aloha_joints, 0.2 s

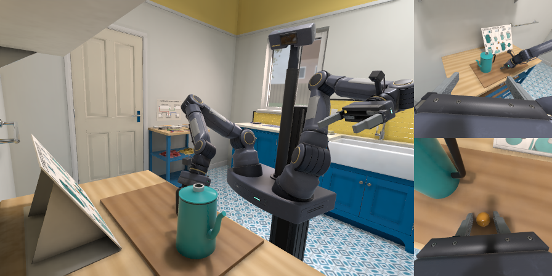R joints 2 56 40 105 81 -40 68, 514 46 33, 47 28 -84, 52 -85 0, 47. L joints 51 -42 -24 118 43 87 79, 206 354 359, 86 -29 -43, -34 -94 -5, 110. Torso joints 504. Base. Camera 803 647 409, -51 -84 -18, -86 51 5
[0.893, -0.725, -0.412, 2.067, 0.755, 1.515, 1.370, 1.00, 0.042, 0.980, 0.695, 1.838, 1.409, -0.703, 1.188, 0.43, 0.504, 0.000, 0.000, 0.000]

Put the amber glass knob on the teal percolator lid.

[0.893, -0.725, -0.412, 2.067, 0.755, 1.515, 1.370, 1.00, 0.042, 0.980, 0.696, 1.839, 1.410, -0.703, 1.188, 0.25, 0.504, 0.000, 0.000, 0.000]
